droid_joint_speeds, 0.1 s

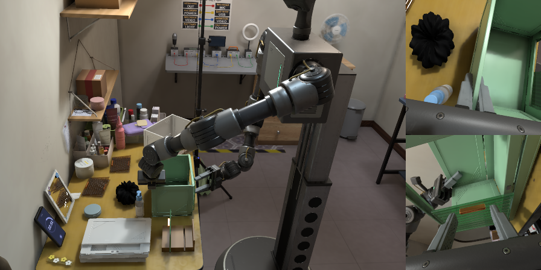R joints 5 5 -75 54 48 25 -56, 411 16 90, 85 53 0, -1 0 -100, 56. L joints 67 8 -115 42 -33 25 47, 607 68 126, 0 -50 -86, -100 -1 0, 5. Torso joints 934. Base. Camera 563 1319 1091, -11 -86 -49, -99 10 5

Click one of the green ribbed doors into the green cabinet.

[0.17, 0.08, -0.19, 0.00, -0.26, 0.10, 0.02, 0.49, 0.00, 0.03, 0.01, 0.04, 0.00, -0.02, 0.00, 1.00, 0.000, 0.000, 0.000, 0.00]
